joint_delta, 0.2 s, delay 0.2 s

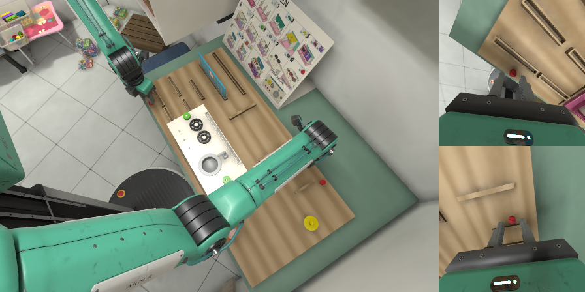R joints 27 8 -9 52 11 -78 99, 630 -290 854, 0 0 -100, 99 -12 0, 35. L joints 56 42 -124 102 40 -48 -67, 342 242 853, 0 0 -100, 41 -91 0, 33. Torso joints 941. Base. Camera 320 -348 1620, 16 32 -93, 81 -58 -6

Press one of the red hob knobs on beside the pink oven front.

R500501500499500500499500 L500497501498502499500500 B500500500
